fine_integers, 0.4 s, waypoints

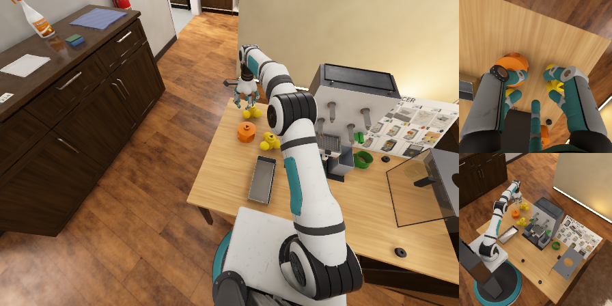R 709 324 182, 0 0 -100, 79 -61 0, 53, tips 0 -35 147, 33 -11 146, 20 28 146, -20 28 146, -33 -11 146. Base. Head 16 58. Camera 10 207 815, 51 14 -85, 28 -96 0
70880,32402,18194,-28188,-13775,28,5333,0,-3475,14658,3330,-1076,14645,2011,2797,14637,-2005,2843,14635,-3340,-1091,14635,0,0,0,2799,10132

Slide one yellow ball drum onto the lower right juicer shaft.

70870,32423,18184,-28192,-13778,26,5308,0,-3477,14655,3330,-1124,14639,2021,2796,14632,-2009,2853,14630,-3343,-1100,14630,6327,-1918,-1,2800,10132
